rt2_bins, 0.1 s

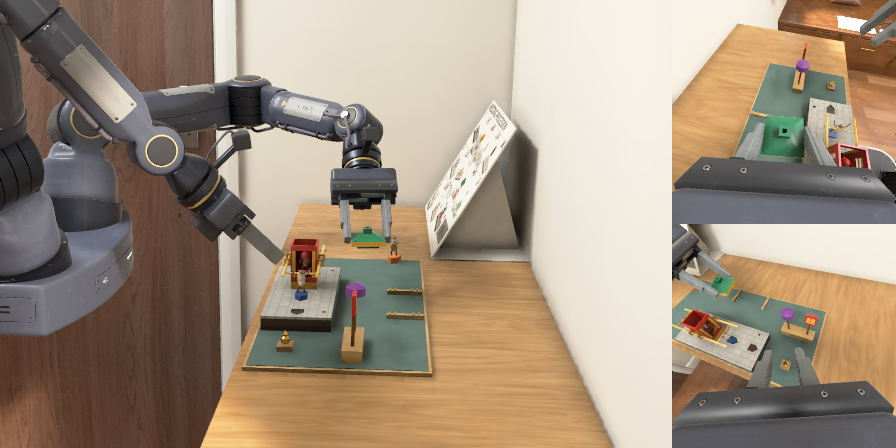R 461 -215 164, 64 29 -71, 42 -91 0, 31. L 595 14 127, 10 -72 -68, -99 -13 0, 55. Base. Camera 627 -1510 550, -5 96 -26, 100 6 1

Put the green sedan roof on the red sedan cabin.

0 128 128 128 128 128 128 183 111 130 134 128 126 122 138 128 128 128
